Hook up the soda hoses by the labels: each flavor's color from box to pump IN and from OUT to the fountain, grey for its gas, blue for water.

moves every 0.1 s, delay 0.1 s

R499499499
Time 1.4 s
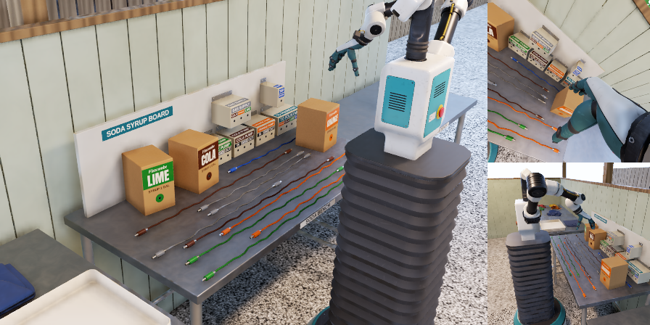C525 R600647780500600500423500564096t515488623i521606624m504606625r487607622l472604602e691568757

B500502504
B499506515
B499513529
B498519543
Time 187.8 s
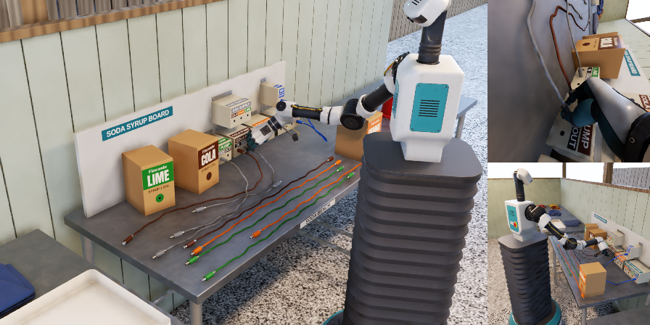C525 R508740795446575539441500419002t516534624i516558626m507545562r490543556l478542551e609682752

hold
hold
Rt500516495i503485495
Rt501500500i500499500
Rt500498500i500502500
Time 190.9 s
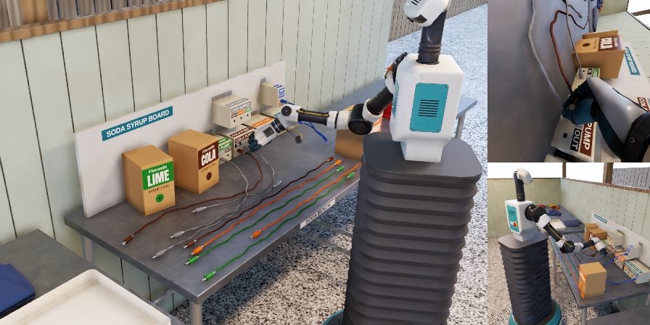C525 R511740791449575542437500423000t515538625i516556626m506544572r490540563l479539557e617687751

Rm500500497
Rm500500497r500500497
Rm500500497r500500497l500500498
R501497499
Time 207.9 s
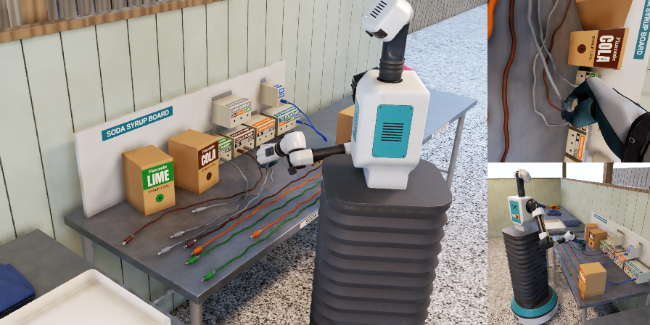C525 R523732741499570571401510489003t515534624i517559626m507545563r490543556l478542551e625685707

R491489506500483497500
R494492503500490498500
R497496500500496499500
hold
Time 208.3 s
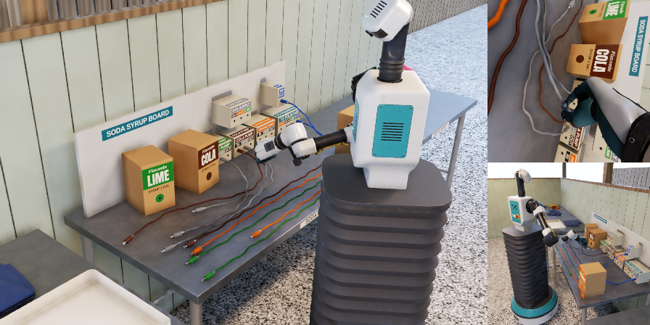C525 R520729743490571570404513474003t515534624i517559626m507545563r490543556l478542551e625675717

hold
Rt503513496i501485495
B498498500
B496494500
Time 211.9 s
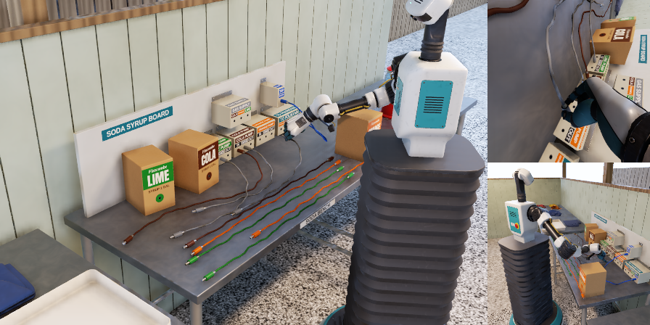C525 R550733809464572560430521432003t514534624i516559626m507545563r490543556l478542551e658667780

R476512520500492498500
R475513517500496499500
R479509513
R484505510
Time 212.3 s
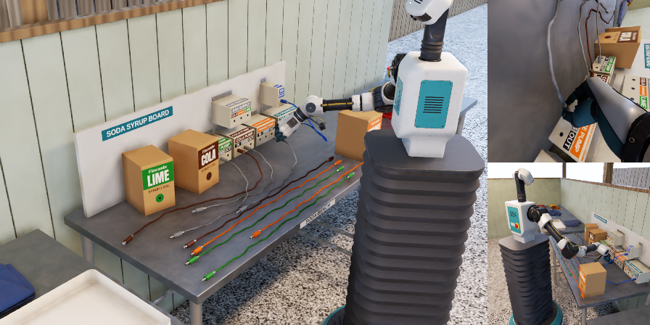C525 R539739818459573555438522425002t513535624i516559626m507545563r490543556l478542551e641676775

R489502508t504527488i506472486
R494500504t503519493i504479491
Rt502513496i503485495
hold
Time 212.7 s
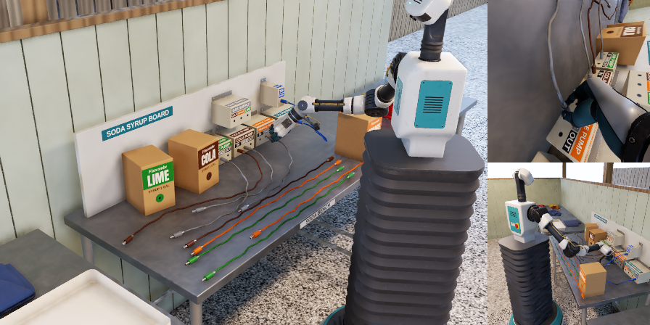C525 R536740821459573556438523425003t514534624i517559626m507545563r490543556l478542551e635678773

hold
hold
hold
R501497499
R502496499
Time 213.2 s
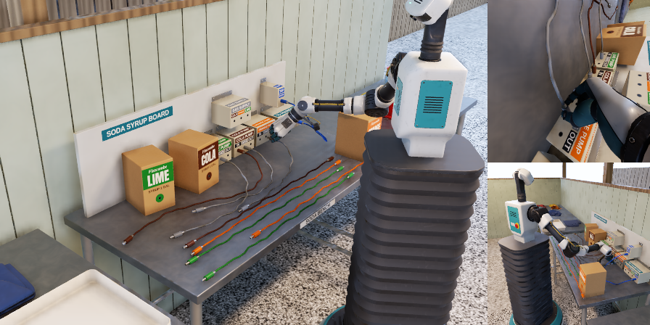C525 R536740821459572556438523425003t514534624i517559626m507545563r490543556l478542551e635678773

hold
hold
hold
R498499501499500499500
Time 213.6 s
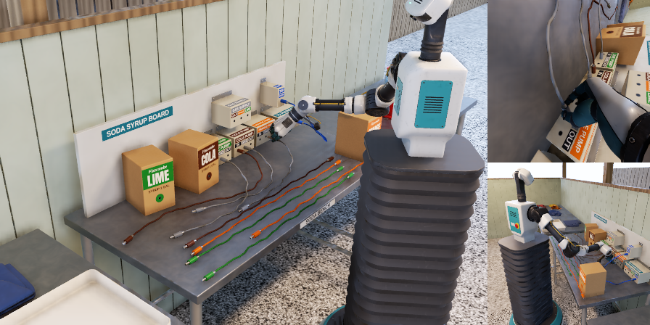C525 R536739821459572556438523425003t514534624i517559626m507545563r490543556l478542551e636678774

R495499503498500498500
R495498503
R497498501t503514496
R498498500
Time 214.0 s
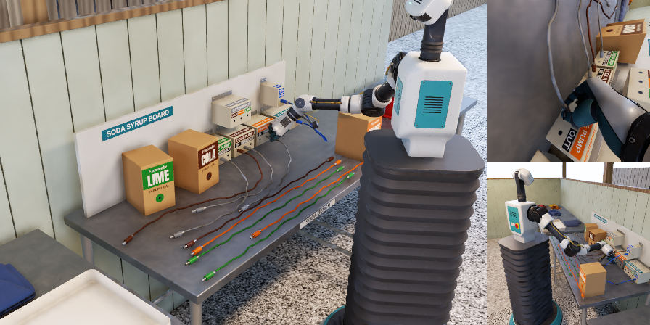C525 R535740822461574554438522425003t514534624i517559626m507545563r490543556l478542551e632678773

R498498501
R499498501
R499498500
hold
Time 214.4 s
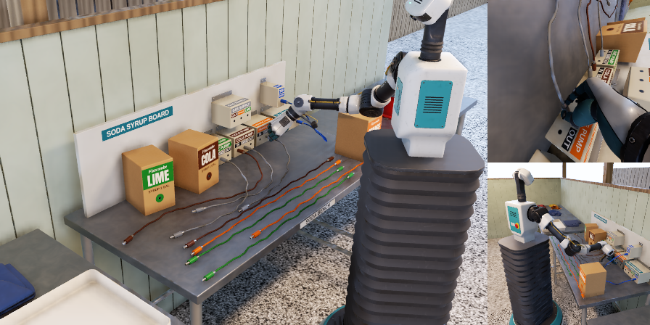C525 R534740823461574554438522425003t515534624i517559626m507545563r490543556l478542551e630678773

hold
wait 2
R499498500500499499500
R497498501499497499500
R496497502499496499500
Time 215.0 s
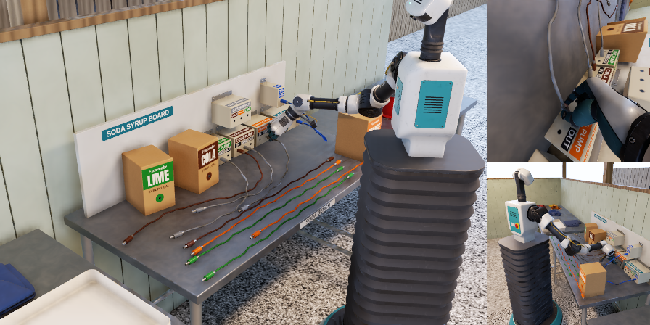C525 R533740823460575553440522423003t516534625i517559626m507545563r490543556l478542551e628678772

R496497502500497500500t501516495i501484494
R496497503500498500500t500519493i502481492
R496497503500498500500t500521492i503478491
Rt500524490i504476489
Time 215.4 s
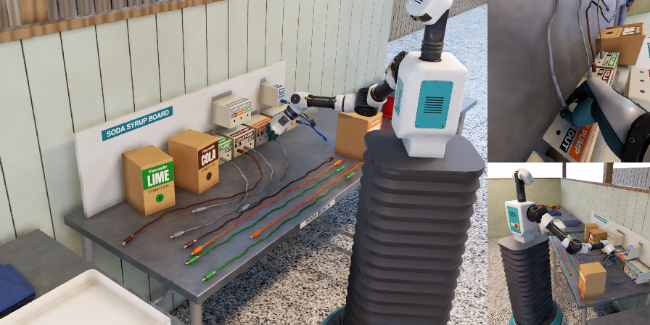C525 R532740824459576551443522421003t517534624i516559626m507545563r490543556l478542551e624676772

Rt500526489i505473488
Rt500529487i505470485
hold
hold
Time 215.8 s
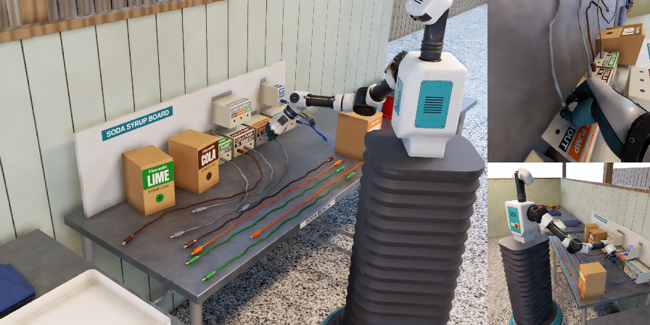C525 R532740824459576551443522421002t517535624i516559626m507545563r490543556l478542551e624676772

R499499500
R500500499
hold
R500499499
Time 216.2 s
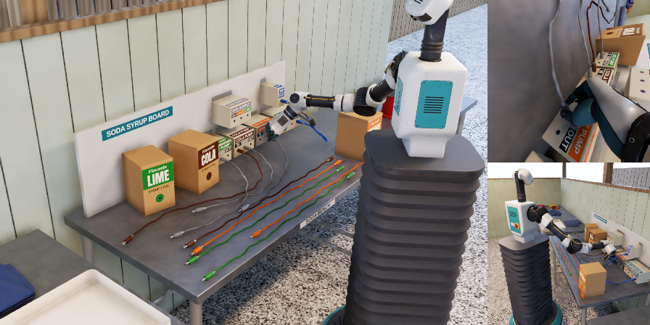C525 R532740824458575551443522421002t517535624i516559626m507545563r490543556l478542551e624677772

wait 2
Rt500515495i503484494
Rt501500500i500499500
Rt500498500i500502500
Rt500496500i499504500
Rt499495499i499505499m500500502r500499502l500499501
Rt498496500m500498506r500496504l501498505
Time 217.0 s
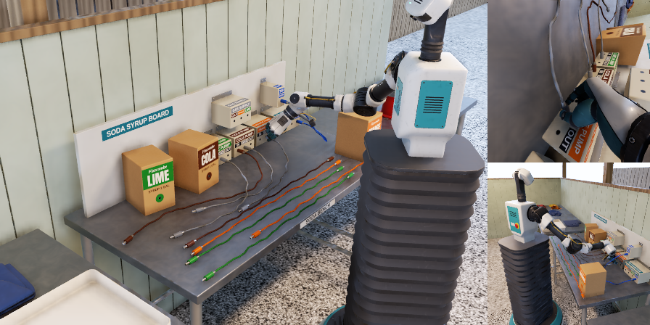C525 R532740824458575551443522421008t517531624i516562626m507545563r490543556l478542551e624677772

Rt498499500m500499504r500499505l500499504
Ri499500500m500499506r500499503l501498504
R503498497501501500500i500499500r500501505l500499504
R507498494501503500500m499501504l501499504
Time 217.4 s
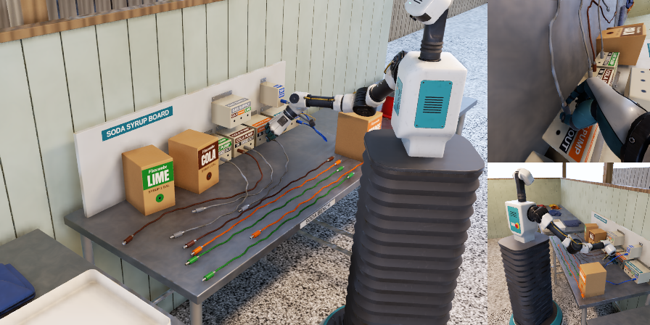C525 R532740824458575551443522421011t515529624i515565625m507544568r490541560l478540555e624677772

R510498492501504501500m499500502
R510497491501504501500m500500502r500500502l500500502
R508498493500503501500m500500502l500500501
R504498495m500500502r500499501
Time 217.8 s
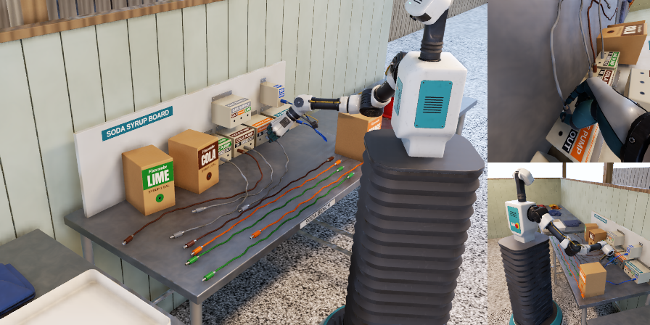C525 R535740821461574554439523424010t515529624i515565625m506543572r490541565l479539559e633678773

Rm500500502r500499501
hold
hold
R500498499t500505500i501495500
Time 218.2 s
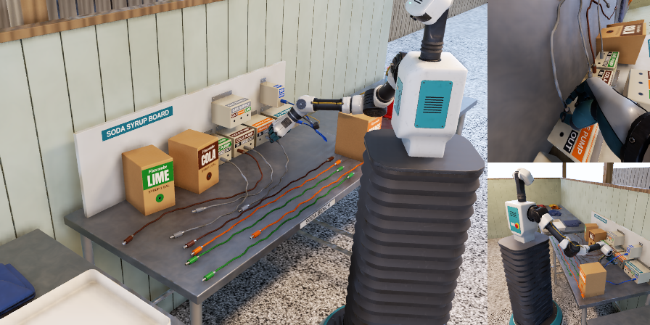C525 R536740821461574554438522425010t515529624i515565625m506543574r490540566l479539560e634678773

R500498500
Ri501495500
Rt500504500i500495500
Rt500504500i500495500
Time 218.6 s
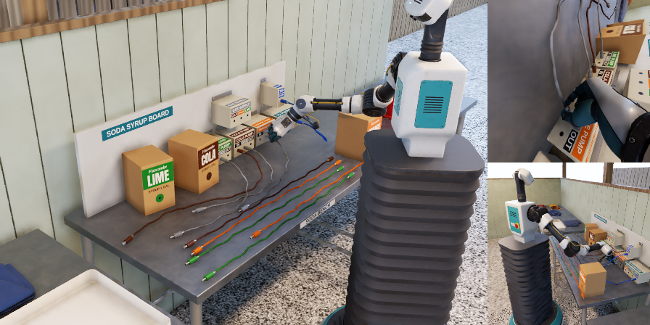C525 R536740821461574554438522425002t515534624i516559626m506544574r490540566l479539560e633678773

Rt500504500i499500500
Rt500504500
Rt500502499i501495499
Rt500506498i502488497m500500498r500500498l500500498
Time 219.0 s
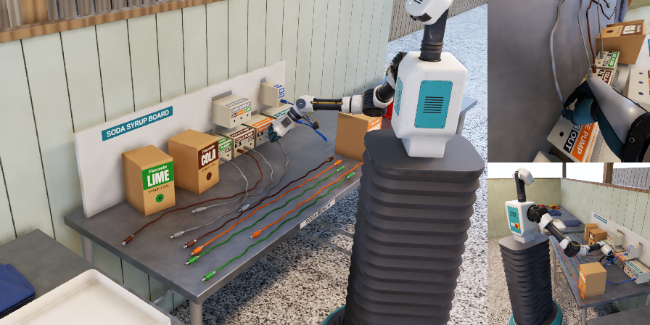C525 R536740821461574554438522425000t515538625i516559626m506544574r490540566l479539560e633678773

Rt501511495i503483494m500500497r500500497l501500497
Rt501514495i503484494m500500497
Rm500500497r500500497l501501497
Rm500500497r500500497
Rm500500497l500500498
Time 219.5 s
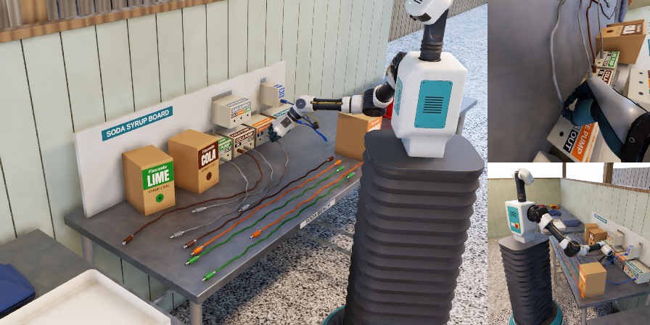C525 R536740821461574554438522425000t516537624i517556626m506544570r490540562l479540555e633678773

Rm500500497r500500497l500500498
hold
R500496498m500500497r500501497l500501498
R500495499
R498496501m500500497l500501498
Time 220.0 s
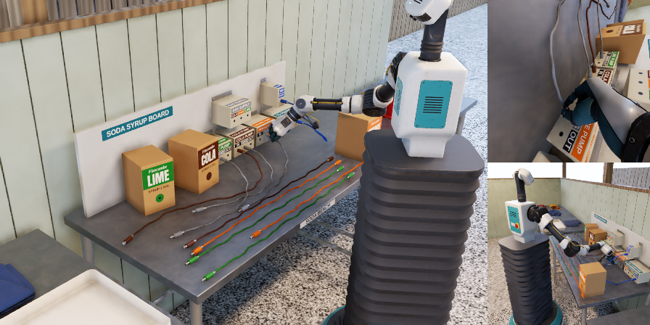C525 R536740821461575554438522425000t516537624i517556626m507544566r490541558l479540553e633678773

R497497502r499501498
R496497502
R496496503i501485494m500501499r500501499l500501499
hold
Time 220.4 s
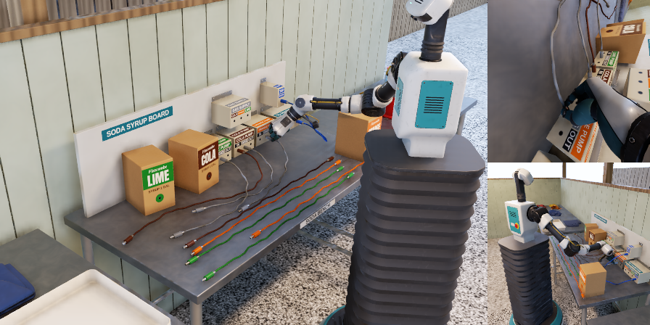C525 R535739822461575554438522424000t517537624i517556626m507544564r490542556l478541551e632678773

R496497502m500501499r500502499
hold
hold
hold
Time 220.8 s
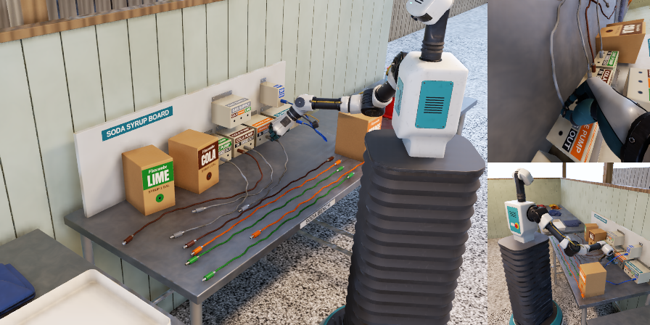C525 R535739822461575553438522424000t517537624i516556625m507545563r490543556l478542551e632678773

R494496502
R493495503
R492495505
R491496506
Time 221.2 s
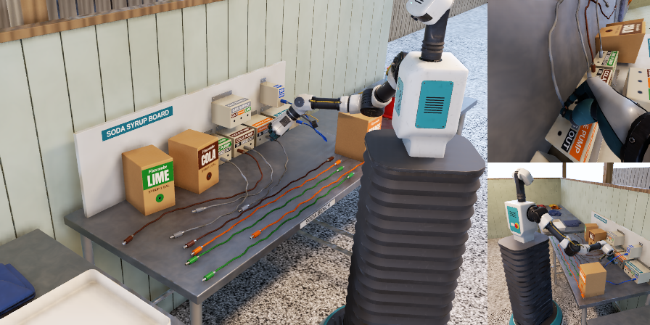C525 R534739822461575553438522424000t519537624i516555625m507545563r490543555l478542551e630678773

R491496506
R490495508t497512496i502487496
R489495509502501501500t496507498i501493498m500500501r500499501l501500501
R490496508m500499503r500499503l501499502
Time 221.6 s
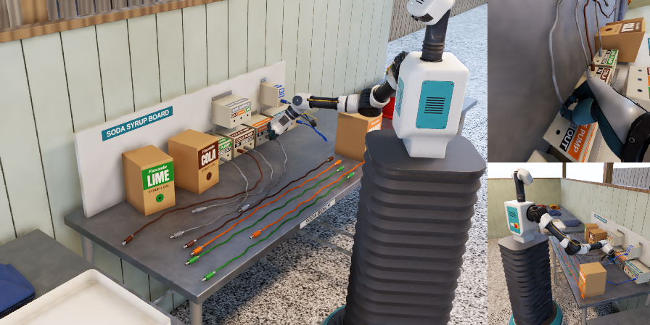C525 R533739823462576553438522424000t520536624i516554625m507545563r490543556l478542551e627678772

hold
Rm500499503r500499503l500499503
hold
hold
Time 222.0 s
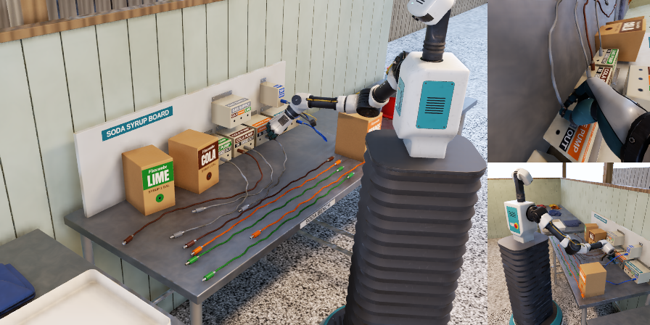C525 R533739823462576553438522424000t520536625i517554625m507544566r490542559l478541554e626678772

R497497502t496507498i500495499m500500502r500500501
R502498498t496502499i500501500m500499503r500500502l500500502
R502499497t496495500i499508500m500498504r500500504
R501497497t497493500i499510500m500498504l501498504
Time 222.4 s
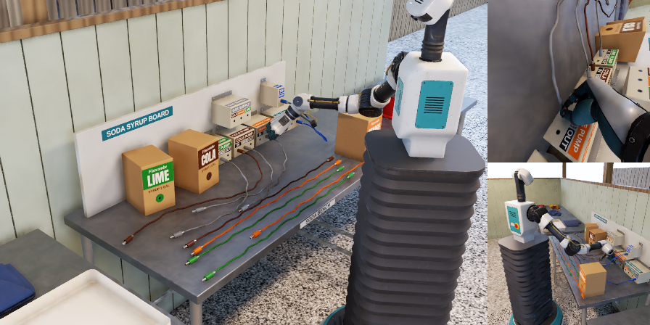C525 R534739822461575554438523425000t517535625i516556626m507543569r490541561l478541555e629678772

R501493496t498493500i499510500m500500502
R503488495i499505500m500500502r500500502l501499503
R508483493m500501502
R512480491t500500499r500499501
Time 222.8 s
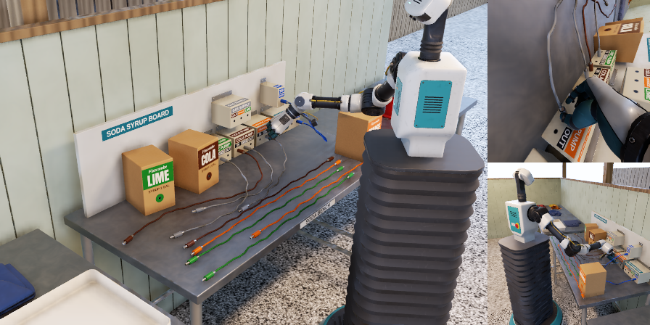C525 R535735821461574555438523425010t515528625i515565625m507542573r490541565l479539559e635676775

R518479487500504501500t500501500r500499501
R523481484500509502500i500499500m499501501
R523487484500513502500
R521492485500516503500
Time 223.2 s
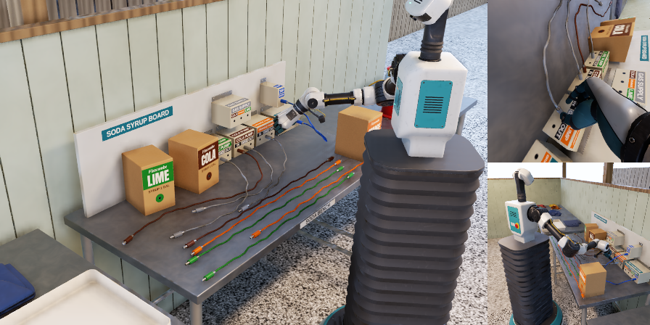C525 R544728816466573559429522433010t515529624i515565625m506543574r490540566l479539560e650668781

R520495486500518503500
R521496487500518503500
R521498488500518504500
R521499489500518504500
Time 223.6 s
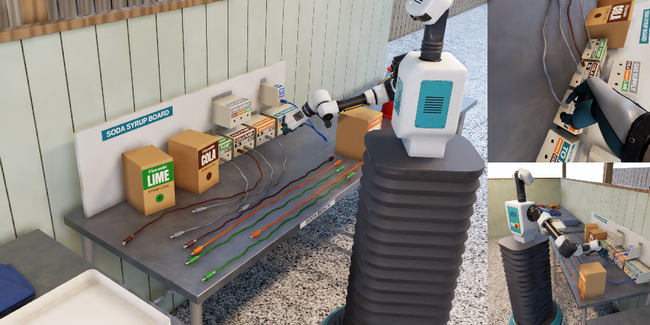C525 R553727811479572566414518453010t515529624i515565625m506543574r490540566l479539560e659665781

R521500489500519503500
R520500489500518503500
R520500490500518503500
R520500490500518503500
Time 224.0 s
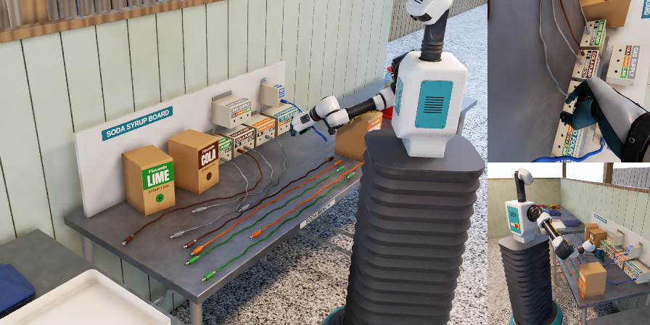C525 R563727807494572570403513478010t515529624i515565625m506543574r490540566l479539560e665666779

R520500490501518503500
R521500490501518503500
R521500490500518503500
R520500490500518503500
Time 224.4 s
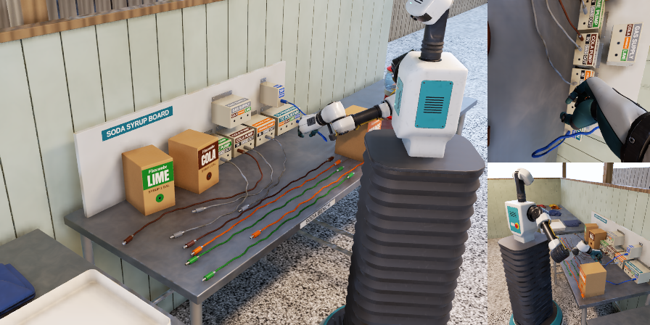C525 R573728803509571569400509504010t515529624i515565625m506543574r490540566l479539560e670672772

R520501490500518503500
R520501490501518503500
R520501491501518503500
R520502491500518503500
